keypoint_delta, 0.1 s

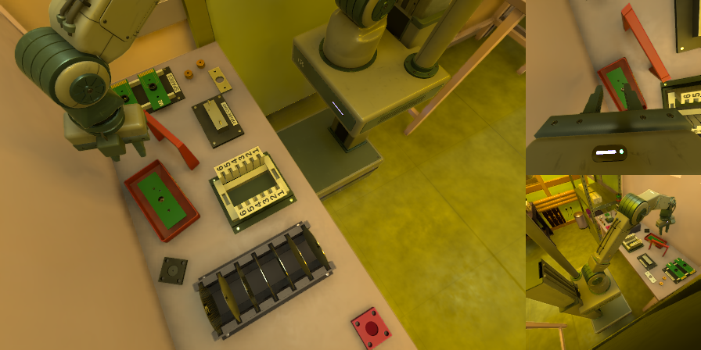R -285 436 229, -21 98 2, 94 19 28, 38. Base. Camera 1440, -3 93 37, 100 4 0

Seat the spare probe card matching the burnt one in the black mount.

R479501556492495506495500474
